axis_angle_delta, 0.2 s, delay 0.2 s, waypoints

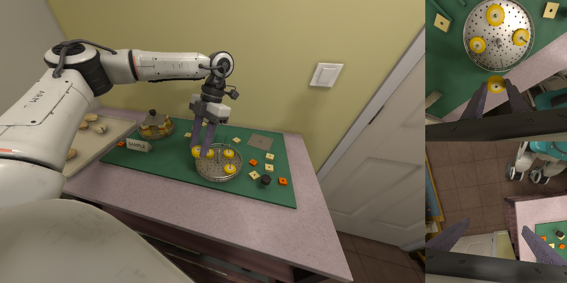R 399 -300 263, 0 0 -100, 0 100 0, 128. L 421 272 110, -33 10 -94, -28 -96 -1, 43. Base. Head 32 39. Camera 143 45 432, 66 41 -63, 52 -85 0

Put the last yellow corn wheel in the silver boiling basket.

right position: 0.0 0.0 0.0; rotation: 0.98 0.20 -0.01 0.1
left position: 1.1 -2.9 -0.8; rotation: -0.01 -0.01 1.00 0.8; gripper: 3.7
base: 0.0 0.0 0.0
